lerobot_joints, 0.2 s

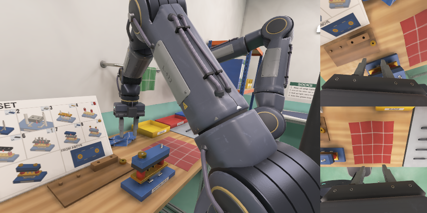R joints 0 3 -10 107 -20 68 -3, 369 -332 241, 0 1 -100, 0 -100 -1, 50. L joints -30 49 0 77 -19 65 8, 501 -24 160, -1 0 -100, -53 -85 1, 42. Torso joints 513. Base. Camera 87 443 406, 50 -84 -20, -84 -53 9
{"right_j1.pos": 0.5, "right_j2.pos": 2.8, "right_j3.pos": -9.8, "right_j4.pos": 106.7, "right_j5.pos": -20.4, "right_j6.pos": 68.0, "right_j7.pos": -2.9, "right_grip.pos": 45, "left_j1.pos": -29.7, "left_j2.pos": 49.3, "left_j3.pos": 0.0, "left_j4.pos": 77.0, "left_j5.pos": -18.8, "left_j6.pos": 65.4, "left_j7.pos": 7.7, "left_grip.pos": 38, "t1.pos": 513.0, "forward.pos": 0.0, "left.pos": 0.0, "turn_left.pos": 0.0}

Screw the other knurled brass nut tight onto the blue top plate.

{"right_j1.pos": 0.5, "right_j2.pos": 2.8, "right_j3.pos": -9.9, "right_j4.pos": 106.7, "right_j5.pos": -20.4, "right_j6.pos": 68.0, "right_j7.pos": -2.9, "right_grip.pos": 45, "left_j1.pos": -30.6, "left_j2.pos": 51.9, "left_j3.pos": -2.3, "left_j4.pos": 74.7, "left_j5.pos": -17.4, "left_j6.pos": 64.1, "left_j7.pos": 15.3, "left_grip.pos": 38, "t1.pos": 513.0, "forward.pos": 0.0, "left.pos": 0.0, "turn_left.pos": 0.0}
